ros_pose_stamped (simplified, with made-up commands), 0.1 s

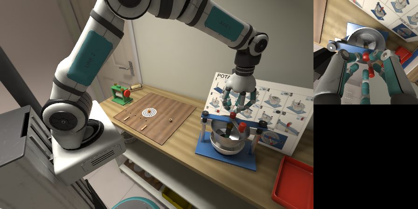R 627 -231 1277, 0 0 -100, -19 -98 0, 38, tips 0 -27 146, 25 -8 146, 16 21 146, -16 22 147, -25 -8 147. Base. Camera 96 -456 1650, 44 70 -56, 81 -58 -10
pose: {position: {x: 0.6270, y: -0.2306, z: 1.2769}, orientation: {x: -0.995, y: 0.097, z: 0.000, w: 0.001}}
gripper: {position: 0.0379}
thumb: {thumb_x: 0.0000, thumb_y: -0.0267, thumb_z: 0.1464}
index: {index_x: 0.0255, index_y: -0.0081, index_z: 0.1463}
middle: {middle_x: 0.0159, middle_y: 0.0215, middle_z: 0.1464}
ring: {ring_x: -0.0162, ring_y: 0.0222, ring_z: 0.1468}
little: {little_x: -0.0254, little_y: -0.0083, little_z: 0.1467}
base: {forward: 0.0000, left: 0.0000, turn_left: 0.000}

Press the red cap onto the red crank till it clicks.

pose: {position: {x: 0.6099, y: -0.2406, z: 1.3150}, orientation: {x: -0.995, y: 0.097, z: 0.001, w: 0.001}}
gripper: {position: 0.0524}
thumb: {thumb_x: 0.0000, thumb_y: -0.0356, thumb_z: 0.1464}
index: {index_x: 0.0344, index_y: -0.0111, index_z: 0.1463}
middle: {middle_x: 0.0209, middle_y: 0.0285, middle_z: 0.1464}
ring: {ring_x: -0.0212, ring_y: 0.0292, ring_z: 0.1468}
little: {little_x: -0.0344, little_y: -0.0113, little_z: 0.1467}
